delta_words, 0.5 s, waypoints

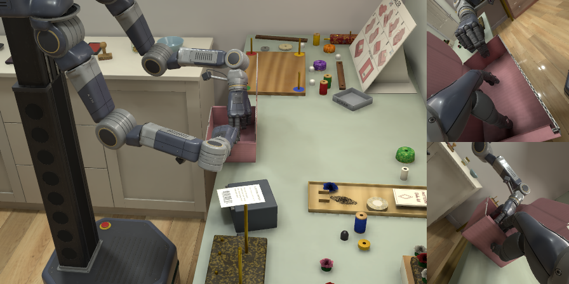R 3 929 1413, 29 81 50, -2 -52 85, 6, tips 15 34 123, 22 55 124, 9 55 125, -10 43 56, -22 41 51. L 27 962 1558, 0 100 -2, 2 2 100, 91, tips 15 7 124, 24 -97 126, 6 -101 124, -10 -40 61, -21 -40 56. Base. Camera 978, -2 54 84, 100 4 0

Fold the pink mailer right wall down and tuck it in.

R left 1 down 1 near 1 tipnear 6 cw 2 tipleft 1 close 6t499513496i501496499m496491494r500500500l500500500 L left 3 down 12 away 3 tipaway 1 tipleft 1 close 2t500499501i500499500m500502501r500500502l501500502 B500500500
